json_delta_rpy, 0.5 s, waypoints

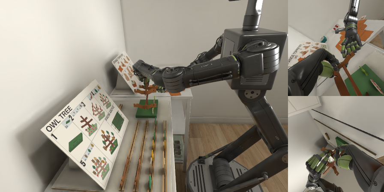R 494 -146 126, 39 76 52, 41 36 -84, 0, tips 33 78 95, 29 109 122, 5 40 64, -10 38 59, -22 38 55. L 548 -121 120, 11 -16 -98, 5 99 -16, 0, tips 14 -40 124, 23 -53 125, 5 -52 125, -10 -43 56, -22 -42 51. Base. Camera 339 877 554, 20 -87 -44, -98 -19 -7

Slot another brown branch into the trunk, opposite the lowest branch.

{"right": {"position": {"x": 1.5, "y": 1.7, "z": -0.4}, "rotation": {"roll": 0.3, "pitch": 0.0, "yaw": 0.3}, "thumb": {"thumb_x": 0.0, "thumb_y": -0.1, "thumb_z": 0.0}, "index": {"index_x": 0.0, "index_y": 0.9, "index_z": -1.0}, "middle": {"middle_x": -0.2, "middle_y": -0.6, "middle_z": 0.4}, "ring": {"ring_x": 0.0, "ring_y": 0.1, "ring_z": 0.7}, "little": {"little_x": 0.2, "little_y": 0.0, "little_z": -0.1}}, "left": {"position": {"x": 1.2, "y": 0.1, "z": 5.8}, "rotation": {"roll": -0.7, "pitch": 0.9, "yaw": 1.4}, "thumb": {"thumb_x": -0.4, "thumb_y": -15.5, "thumb_z": -5.7}, "index": {"index_x": -1.4, "index_y": 10.9, "index_z": -4.6}, "middle": {"middle_x": 0.2, "middle_y": 9.7, "middle_z": -5.6}, "ring": {"ring_x": -0.1, "ring_y": 0.6, "ring_z": 0.3}, "little": {"little_x": 0.7, "little_y": 0.8, "little_z": 0.7}}, "base": {"forward": -0.1, "left": 0.1, "turn_left": 0.0}}
